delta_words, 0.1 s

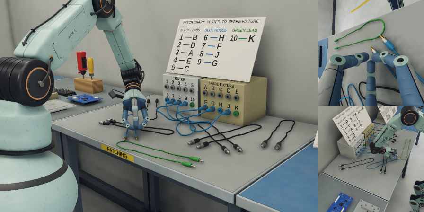R -96 375 1135, 8 62 -78, -6 78 62, 6, tips 0 -13 143, 9 5 142, -9 5 142. Base. Camera 415, -1 26 97, 100 4 0

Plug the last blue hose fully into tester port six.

R right 1 down 15 near 8 tipaway 0 open 16t500494503i508505504m492505504 B500500500
